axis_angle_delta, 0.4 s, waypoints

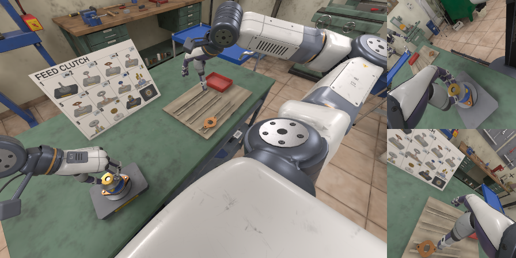R 417 -428 232, 0 0 -100, 98 -19 0, 96, tips 15 -12 123, 23 106 124, 6 106 125, -10 40 66, -21 39 60. L 401 -6 111, 0 0 -100, 41 91 0, 27, tips 16 -26 124, 25 -68 125, 6 -67 125, -10 -43 56, -22 -42 51. Base. Camera 100 -57 549, 41 -47 -78, -75 -66 0

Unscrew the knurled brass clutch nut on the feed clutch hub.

right position: 0.0 0.0 0.0; thumb: 0.0 0.0 0.0; index: -0.1 0.0 0.0; middle: -0.1 0.0 0.0; ring: 0.0 0.0 0.0; little: 0.0 0.0 0.0
left position: -0.1 0.0 0.0; rotation: 0.00 0.00 1.00 0.5; gripper: 1.1; thumb: 0.8 -3.4 -1.4; index: -0.4 1.9 -0.7; middle: 0.0 1.6 -0.6; ring: 0.0 0.0 0.0; little: 0.1 0.1 0.1
base: 0.0 0.0 0.0
